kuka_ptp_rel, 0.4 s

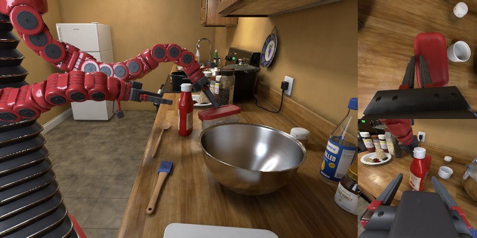R joints -25 13 -23 17 3 -16 -39, 487 474 159, 28 91 -29, 96 -29 0, 80. L joints 78 20 -18 15 -10 -29 -170, 551 715 97, 46 35 -82, 83 -50 25, 11. Torso joints 737. Camera 1067 -11 374, -67 65 -37, 70 72 0

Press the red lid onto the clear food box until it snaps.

L: PTP_REL {A1 -0.45, A2 0.88, A3 0.28, A4 -1.22, A5 0.22, A6 0.62, A7 1.59}
L: GRIP(0.3)
